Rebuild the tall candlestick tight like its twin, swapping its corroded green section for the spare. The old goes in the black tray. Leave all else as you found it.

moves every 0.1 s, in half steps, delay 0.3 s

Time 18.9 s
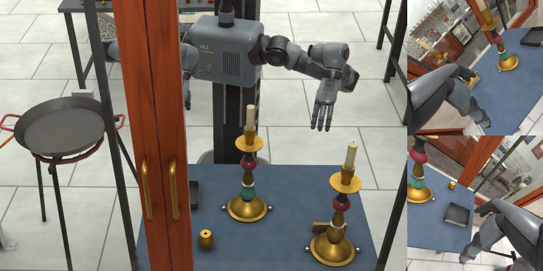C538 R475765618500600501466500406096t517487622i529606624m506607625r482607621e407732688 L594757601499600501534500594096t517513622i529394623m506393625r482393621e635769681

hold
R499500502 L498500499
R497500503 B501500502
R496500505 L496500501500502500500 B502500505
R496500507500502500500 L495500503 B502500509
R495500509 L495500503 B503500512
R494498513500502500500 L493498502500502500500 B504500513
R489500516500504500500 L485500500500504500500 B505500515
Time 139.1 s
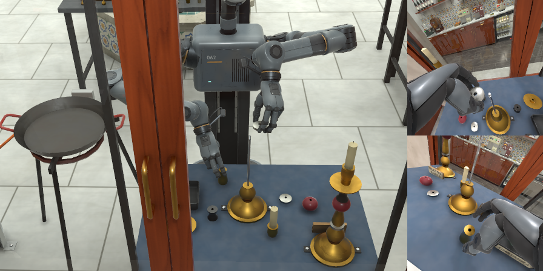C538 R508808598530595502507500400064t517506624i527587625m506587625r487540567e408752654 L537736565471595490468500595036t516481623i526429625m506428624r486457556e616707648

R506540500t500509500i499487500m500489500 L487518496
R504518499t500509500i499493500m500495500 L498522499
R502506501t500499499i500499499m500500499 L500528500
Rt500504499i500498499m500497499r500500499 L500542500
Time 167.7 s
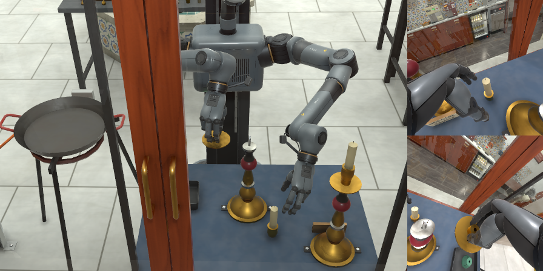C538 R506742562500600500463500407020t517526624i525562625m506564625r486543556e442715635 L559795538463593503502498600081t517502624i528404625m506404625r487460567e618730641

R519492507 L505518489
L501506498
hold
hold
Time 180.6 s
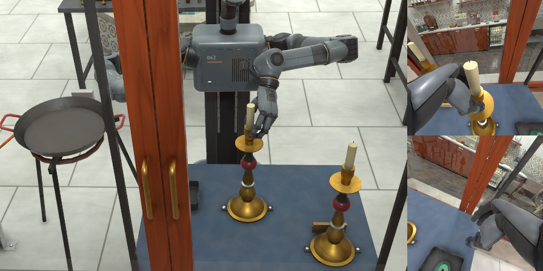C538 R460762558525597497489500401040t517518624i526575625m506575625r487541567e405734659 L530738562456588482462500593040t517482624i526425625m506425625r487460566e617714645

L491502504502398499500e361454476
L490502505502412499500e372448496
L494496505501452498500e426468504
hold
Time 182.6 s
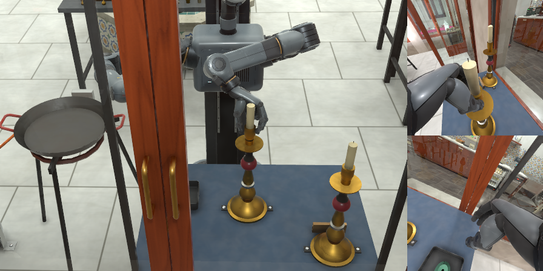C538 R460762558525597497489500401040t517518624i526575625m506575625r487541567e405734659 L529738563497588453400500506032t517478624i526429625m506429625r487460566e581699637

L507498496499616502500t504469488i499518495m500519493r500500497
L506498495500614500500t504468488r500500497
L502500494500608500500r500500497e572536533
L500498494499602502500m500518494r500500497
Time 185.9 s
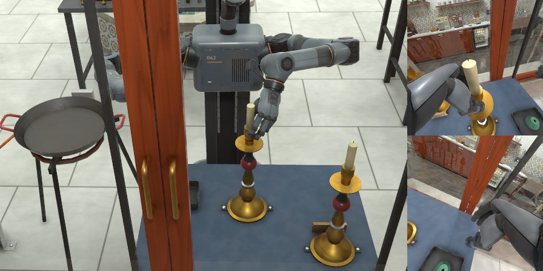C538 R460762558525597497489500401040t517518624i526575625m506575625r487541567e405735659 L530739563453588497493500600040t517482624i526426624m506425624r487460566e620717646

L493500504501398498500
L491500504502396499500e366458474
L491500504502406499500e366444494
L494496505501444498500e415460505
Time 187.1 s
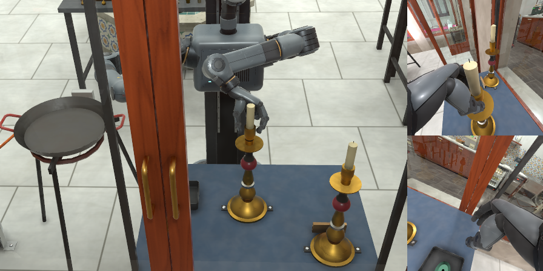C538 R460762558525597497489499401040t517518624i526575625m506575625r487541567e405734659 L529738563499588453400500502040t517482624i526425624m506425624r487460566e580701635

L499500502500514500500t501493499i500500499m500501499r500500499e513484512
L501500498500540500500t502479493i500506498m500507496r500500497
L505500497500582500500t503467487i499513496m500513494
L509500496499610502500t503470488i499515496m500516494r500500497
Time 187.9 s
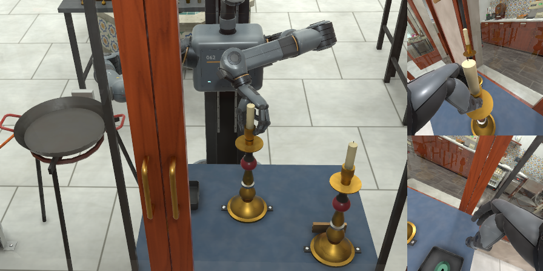C538 R460762558525597497489499401040t517518624i526575625m506575625r487541567e405734659 L529739563474588461417500555028t516473623i526429624m506428624r487460563e600701641

L500500494499598502500r500499497
L498498493499590502500
L496498493500588500500e486564454
L494498492498592499500r500499499e460588428
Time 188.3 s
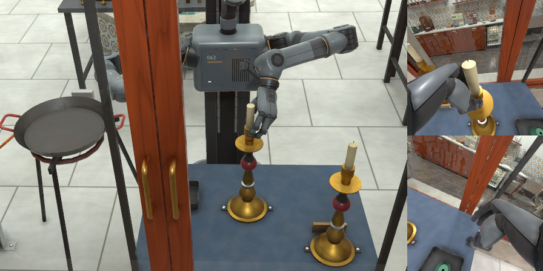C538 R460762558525597497489499401040t517518624i526575625m506575625r487541567e405734659 L530739563454589493484500599027t516474623i526430624m506429624r487459559e618708649

L493498494499592502500e434576427
L493498494499582502500e415542436
L493498496500572500500e404510449
L492496498501568498500t504466487m500516495r500499499
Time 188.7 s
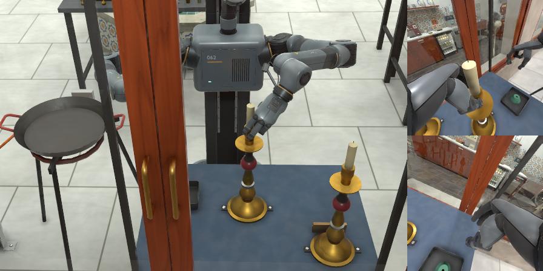C538 R460762558525597497489499401040t517518624i526575625m506575625r487541567e405734659 L530739562458589520541499591027t516474623i526431624m506430624r487459558e616721641

L494498500500550500500
hold
hold
Lt503470490i499512497m500514495
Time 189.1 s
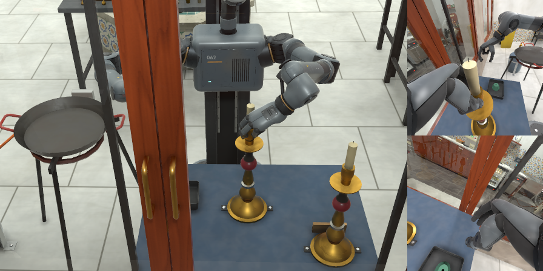C538 R460762558525597497489499401040t517518624i526575625m506575625r487541567e405734659 L530739562478588542588500547027t517475623i526431624m506431624r486457557e596726629

L496498501501496498500t501486497i500506499m500506498
L496498501501490498500t500501500i500500499m500501500
L498498501501482498500i500499500m500499500
L501498502501460498500t501500500i500498500m500498500
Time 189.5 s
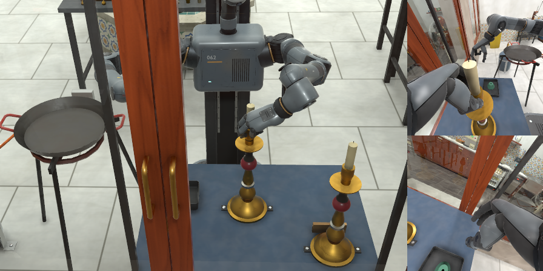C538 R460762558525597497489499401040t517518624i526575625m506575625r487541567e405734659 L530739562481588543592501539028t517475623i526431624m506431624r486457556e591725628

L503500505501436498500t501500500i500497501m500497500
L504500507500420500500t501501499i500496500m500496500e607492556
L504500509500410500500t501503499i500496500m500496500r500502504
L502500509500406500500t500503500r500501505
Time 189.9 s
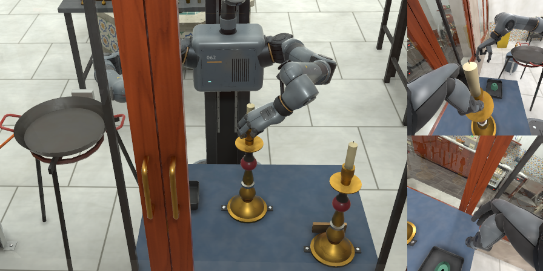C538 R460762558525597497489500401040t517518624i526575625m506575625r487541567e405734659 L529738562475588540585500553034t516480624i526430624m506430624r486457556e599726630

L497502510499408502500t500501500r500501505
L498502508499408502500r500501506
L498500508499404502500t500499500
L496498507499400502500r500501504e467468486
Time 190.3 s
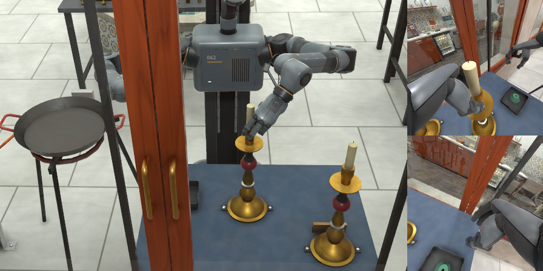C538 R460762558525597497489499401040t517518624i526575625m506575625r487541567e405734659 L530738562459589521544499590039t517482623i526426624m506426624r487458558e618722642

L494500507500398500500e441466468
L494500505500398500500e417466457
L493498502500398500500
L493498502502396499500
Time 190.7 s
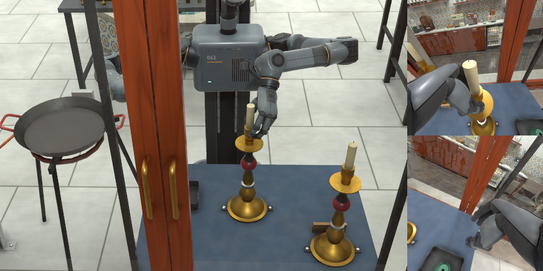C538 R460762558525597497489500401040t517518624i526575625m506575625r487541567e405734659 L530739563455588484466500594040t517482623i526425624m506425625r487459565e618716645

L491502504502398499500e367458472
L491502504502406499500e368440497
L494496505501442498500e415458506
L499496504
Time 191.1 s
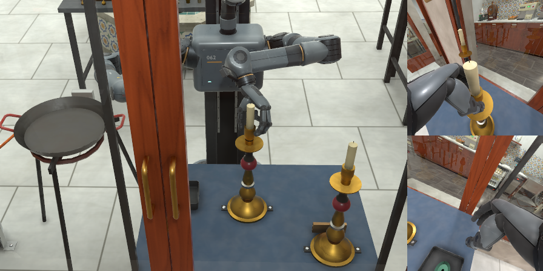C538 R460762558525597497489499401040t517518624i526575625m506575625r487541567e405734659 L530738562478588458411499545040t517482623i526425624m506425625r487460566e598710635

hold
hold
hold
hold
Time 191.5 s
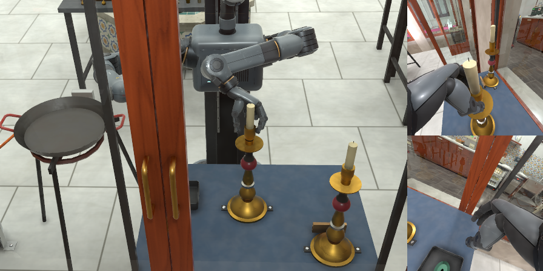C538 R459762558525597497489499401040t517518624i526575625m506575625r487541567e405734659 L529738563499588453400500502040t517482623i526425624m506425625r487460566e580702635

L498500501500504500500t500494500i499506500m500506500
L502500501500508500500t500489500i499511500m500511500e506488508
L504500501500512500500t501493499i500503500m500503499e511482514
L500498500500520500500t502484496i500506498m500506497r500500497
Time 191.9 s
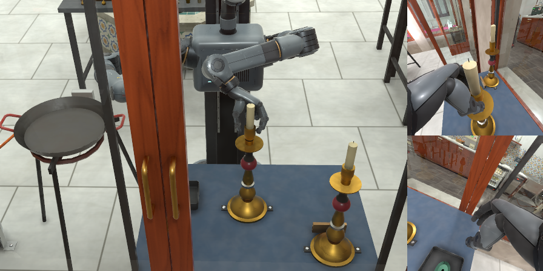C538 R460762558525597497489499401040t517518624i526575625m506575625r487541567e405734659 L529739563499588453400500502040t517482623i526425624m506425625r487460566e580702635

L502500499500556500500t503471490i499512496m500511495e571492521
L507500498500596500500t503469489i499515496m500514495r500500497
L509498496499614502500t504469488i499518495m500519494r500500497
L508498494499616502500r500500497
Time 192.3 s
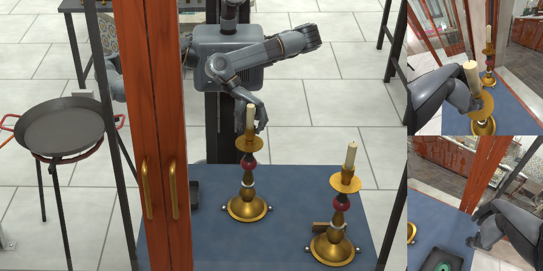C538 R460762558525597497489500401040t517518624i526575625m506575625r487541567e405735659 L529739563495588453401500512030t518476623i526429625m506429624r487460566e583700637

L504500493500614500500r500500497
L502500494500608500500t504468487m500517494r500500497
L500498494499602502500
L498498493499594502500t504468488r500499498e517526499
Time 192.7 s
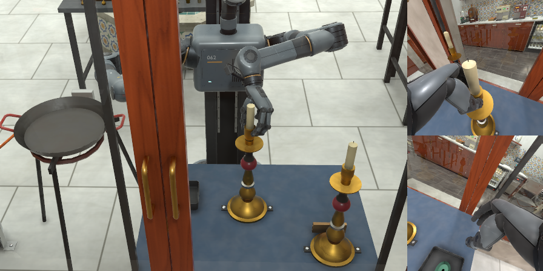C538 R460762558525597497489499401040t517518624i526575625m506575625r487541567e405735659 L530739563463588471438500578027t517474623i526431624m506430624r487460561e609704645

L496498493498590501500e497538476
L493496494498590499500e476570447
L493496494498594499500t504467487r500499499e445588424
L493498494499588502500e424562430
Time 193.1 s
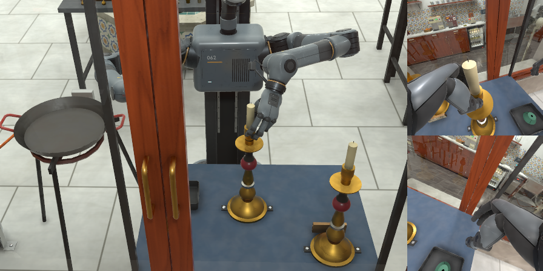C538 R460762558525597497489499401040t517518624i526575625m506575625r487541567e405734659 L530739562453588501500499600027t517474623i526431624m506430624r487460559e619712648

L493498496499578502500
L492496498500570500500
L492496498501562498500
L494496500501536498500
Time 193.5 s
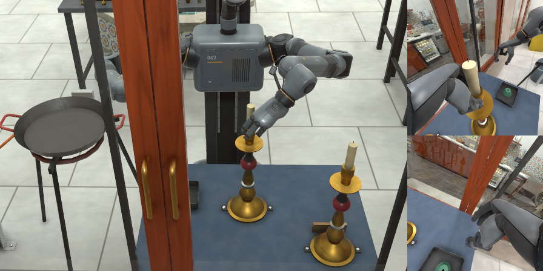C538 R460762558525597497489499401040t517518624i526575625m506575625r487541567e405734659 L530739562465588532568500573027t517475623i526431624m506431624r487458557e610726635

L495496503498514499500
Li499515496m500514495r500499499
hold
Lt502476492i499511497m500510496
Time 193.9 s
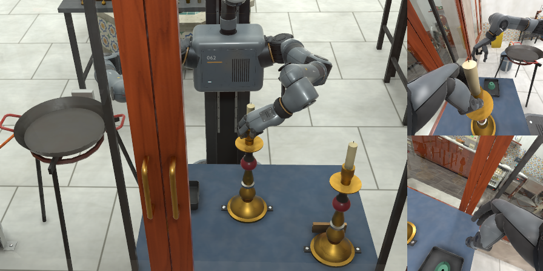C538 R460762558525597497489500401040t517518624i526575625m506575625r487541567e405734659 L530739562481588543592500540027t517475623i525432624m506431624r487458557e591725628

L495496503501498498500t500493499i500503499m500503499r500501501
L496496501501494498500t500501500i500499500m500499500
L498498501501490498500t500501500m500499500
L499500502501482498500t501500500i500498500m500498500
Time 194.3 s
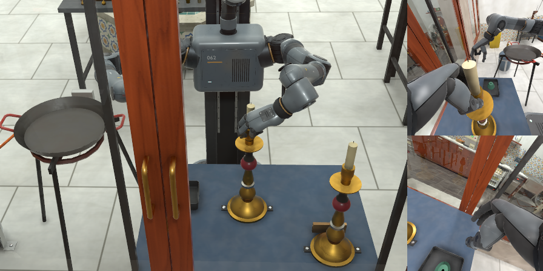C538 R460762558525597497489499401040t517518624i526575625m506575625r487541567e405734659 L530739562481588543592501538028t517475623i525431625m506431624r486457556e590725628

L501500502501456498500t501500500i500497500m500497500
L503500505500434500500t501504499i500495500m500495500r500500502e603502540
L505500510500420500500t501502499m500497500r500501505
L504500509500410500500r500502506
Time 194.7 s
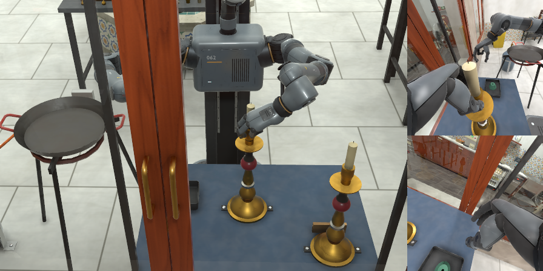C538 R460762558525597497489499401040t517518624i526575625m506575625r487541567e405734659 L529739562478588542589500546033t516480624i526430624m506430624r487458557e594726629

L500502508499406502500t500500501r500501505
L498500508499408502500t500499501r500500504
L498500508501408502500r500500503
L498500508501404502500
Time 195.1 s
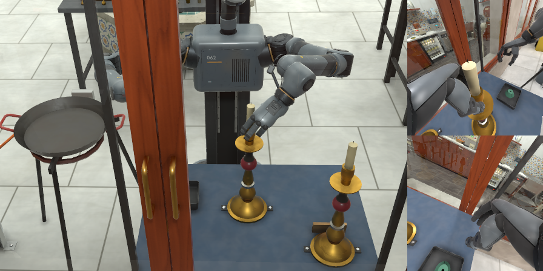C538 R460762558525597497489499401040t517518624i526575625m506575625r487541567e405735659 L530739562460589523550500587041t517483623i526426625m506425624r487459562e615724639

L496500507500400500500m500499500r500500501e465468484
L494500507500398500500e439464468
L493498504500396500500e415466456
L493498502501398498500
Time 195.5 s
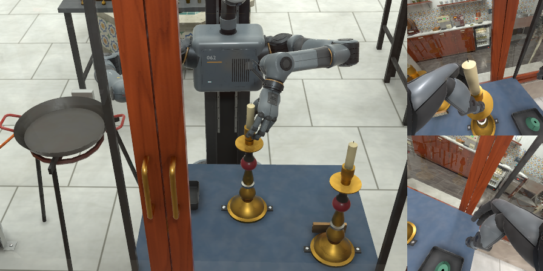C538 R460762558525597497489500401040t517518624i526575625m506575625r487541567e405735659 L530739563454588492482499598040t517482624i526425625m506425624r487460566e620718645

L493500502501398498500e380464461
L491502504502398499500e366444482
L493498504501410498500e371440500
L494496505501446498500
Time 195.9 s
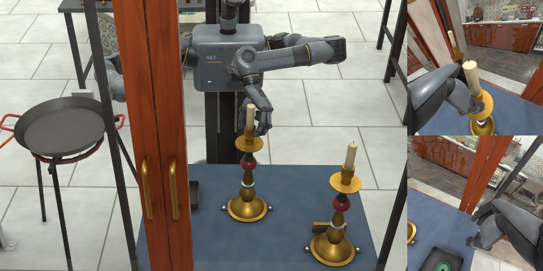C538 R460762558525597497489499401040t517518624i526575625m506575625r487541567e405734659 L530739563468588465425499566040t517482624i526425625m506425624r487460566e603712637

hold
hold
L504500501
hold
